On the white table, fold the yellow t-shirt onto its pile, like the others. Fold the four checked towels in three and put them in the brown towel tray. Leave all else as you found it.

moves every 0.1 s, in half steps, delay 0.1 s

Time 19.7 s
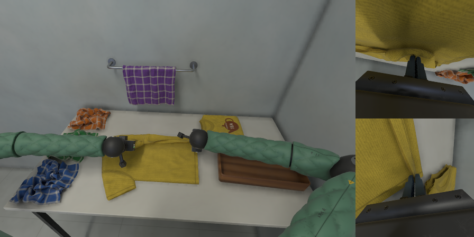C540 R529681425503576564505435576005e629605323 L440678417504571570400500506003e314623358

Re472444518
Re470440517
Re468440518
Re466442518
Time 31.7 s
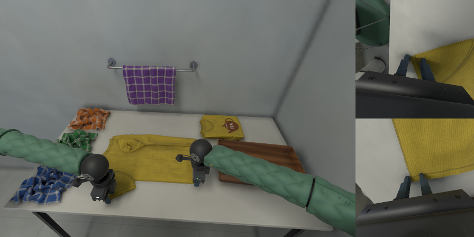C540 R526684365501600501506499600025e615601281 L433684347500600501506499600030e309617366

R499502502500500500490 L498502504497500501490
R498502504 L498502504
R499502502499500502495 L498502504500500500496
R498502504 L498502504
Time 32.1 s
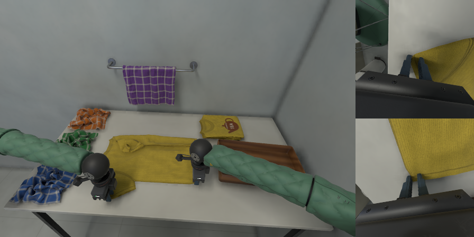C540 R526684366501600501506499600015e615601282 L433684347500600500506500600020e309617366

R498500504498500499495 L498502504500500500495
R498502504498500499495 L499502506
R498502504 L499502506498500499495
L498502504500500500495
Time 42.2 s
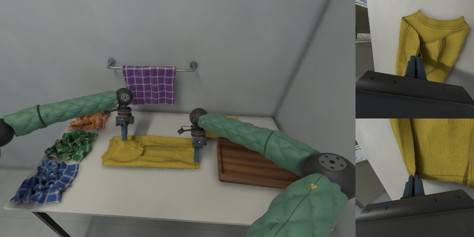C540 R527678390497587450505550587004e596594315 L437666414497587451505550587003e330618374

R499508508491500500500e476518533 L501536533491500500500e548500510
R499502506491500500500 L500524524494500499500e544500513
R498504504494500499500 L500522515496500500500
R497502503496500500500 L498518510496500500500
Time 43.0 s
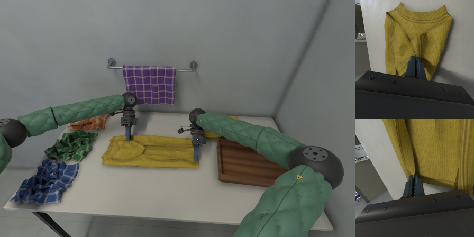C540 R527681393496582442505558581004e592596321 L437678423497582442505558582003e339620376

hold
hold
R498496499507500499510 L498498499504500500505
R498496499514500498513 L499498502511500500511
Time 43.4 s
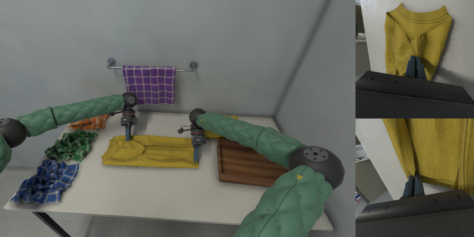C540 R527681393496582443505557582004e592596321 L437677423497582443505557582003e339620376

R499494497523500497500 L499496502516500498500
R498496499531500499507 L500494504521500498506
R499496502536500498500 L498494505521498498500
R499498502536500498507 L499492508521500498504
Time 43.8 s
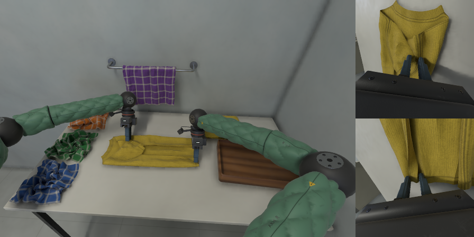C540 R527681393498591459505541591024e596594316 L438677424497588453505547588018e336618375

R500500504536500498500e518498475 L499494508521500498500
R498500510534500498500 L500492509520500500500
R499498522527500499500 L499490508518500499500
R499498532520500500500 L498490510518500499500
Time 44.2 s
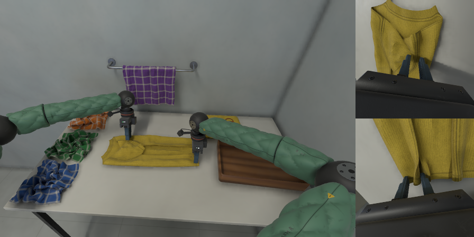C540 R527681395500599483506517598031e602593308 L438676426498594467505533594022e333615374

R501496538515500500500 L496490509516500498500
R499496537513500499500 L497488507513500499503e503490499
R499496532516496498500e488502517 L497484507515496500500e502486501
R498492525516492498503 L496480509517492501507e498488499
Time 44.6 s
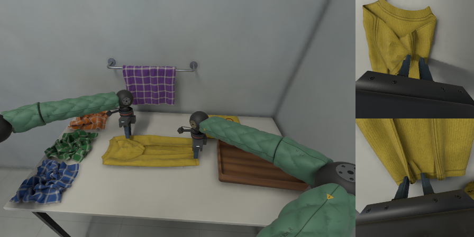C540 R527682403500600494506506600031e602594308 L438675428499597477505523597022e330612374

R492480514513484499500 L491474509515484500500e496486498
R485478504510476498500 L489480506513476501500
R482472501507476499500 L489480506510474502500
R479462502507478499500 L489476504508478501504
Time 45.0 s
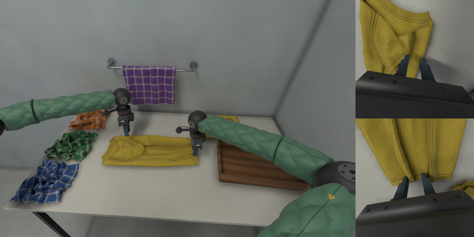C540 R526679406501600503492497600034e601593307 L436671430500599488492512599029e327608372

R479464497504482500500 L488480501505482502500
R479466497503484499503 L488480501505484502500
R478466499503484499500 L488482503506486501500
R478468499504486500500 L488484501504486500503
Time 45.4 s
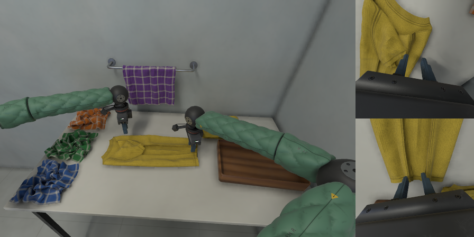C540 R522672406501600506479494598037e601591307 L434667431500600493478507597033e325605371

R483472499503490499500 L491486500504488502500
R490480498503492499500e487490514 L494486499
R494488499e490494513 L496492500502498501500
R496494498
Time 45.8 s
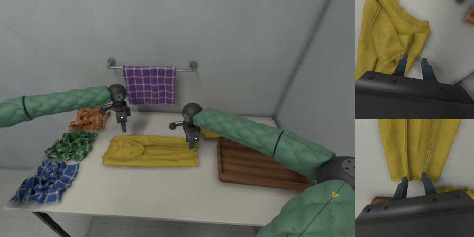C540 R519667407501600509472492595037e600589308 L433664432499600495472505596036e323603370

hold
hold
R485496495501496498500 L496496498500496500500
R469494491501492498500 L493496497501492498500
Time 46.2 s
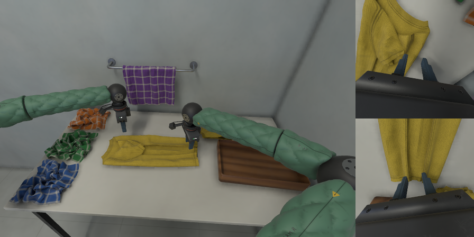C540 R519667407501600509471492595037e600588308 L432665432499600495471504596036e323603370

R453492488503488497500 L488496497501488498500
R441490485506484496500 L486498498500484500500
R427490483507478494500e467486540 L485498500502480501500e502500501
R415492480507474494503e459482547 L482498501502476501503
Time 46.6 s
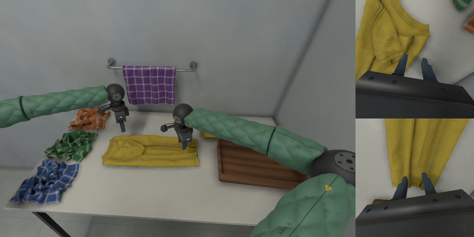C540 R508666404502599512461490592037e598587311 L430665432500600495462504592036e321603370

R410492480507472494500e454484549 L480498500502476501500
R409492479507472494500e450488552 L480500500502476501500
R408492481507470494500e448488553 L482500501503474499500
R408492481507470494500e445486554 L485498500503472499500
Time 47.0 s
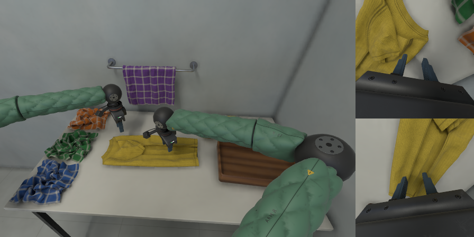C540 R489665401504598518443488581040e590582319 L427665433500600497445503584039e318602368

R410496482510472493500e443490554 L486502498502474501500
R407496483510470493500e439490554 L486500498502474501500
R409496483507470494500e437490553 L485502500502472501500
R408496485507468494503e435492552 L485502500502472501503
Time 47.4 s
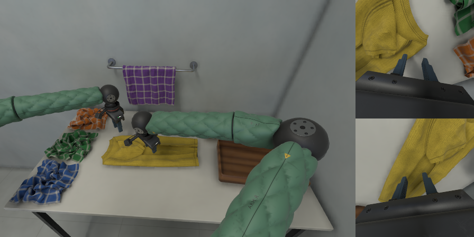C540 R470665398504597524426486566040e578578329 L424666433500600499430501571039e316601367

R407496487510468493500e433492553 L486502498503472499500
R409498488510468493500e431496550 L487504499503472499500
R412500487506470492500e427496551 L489504500502468501500
R422506489503472493500e429502547 L492508499500466500500
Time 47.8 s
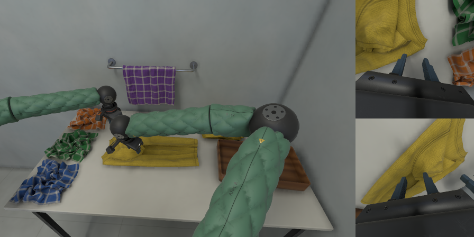C540 R450664396502595531412488545043e565574339 L421667433501600500416500554042e313601366

R426514493501472492500e429506545 L495512498500466500500
R426522493502472490500e428512544 L495518498500466500500
R429528492502472490500e426516544 L495522498500466500500
R430530491501472492500e428518543 L495524498500464500500
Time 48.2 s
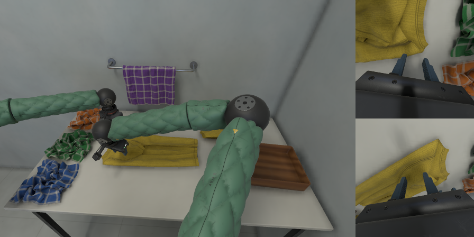C540 R434669395503595533404494526043e550573348 L420671433500600500405500532042e312602366

R440530493503476493500 L496524498500468500500
R451528496502480495500 L496522498500474500500
R466520498502486496500 L499514497500482500500
R475512498502488496500 L501508498500486500500
